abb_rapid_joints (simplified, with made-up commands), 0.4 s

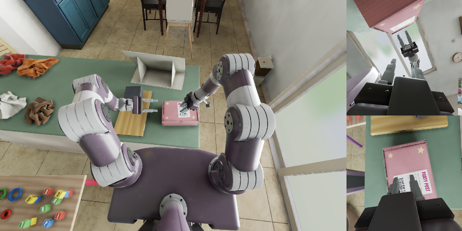R joints -5 40 30 89 62 37 -145, 443 -33 118, -4 53 -85, 100 7 0, 30. L joints 26 37 62 65 -111 -88 159, 408 125 196, 10 -98 -14, 81 0 58, 44. Torso joints 766. Base. Head 3 62. Camera 8 4 843, 47 2 -88, 5 -100 0
T_ROB_R: MoveAbsJ [-5.5,40.4,30.2,89.0,62.3,36.9,-145.0], v10, fine, tool0;
T_ROB_R: g_MoveTo 29.7;
T_ROB_L: MoveAbsJ [25.7,37.0,61.6,64.7,-111.1,-87.8,159.5], v10, fine, tool0;
T_ROB_L: g_MoveTo 44.0;
Set_torso [766.2];
Set_base [0.0,0.0,0.0];
Set_head [2.9,62.0];

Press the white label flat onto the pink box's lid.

T_ROB_R: MoveAbsJ [-0.2,33.2,29.6,97.5,56.8,35.4,-137.4], v150, fine, tool0;
T_ROB_R: g_MoveTo 40.7;
T_ROB_L: MoveAbsJ [25.7,36.9,61.7,64.9,-111.1,-87.8,159.4], v10, fine, tool0;
T_ROB_L: g_MoveTo 52.0;
Set_base [0.0,-0.2,0.0];
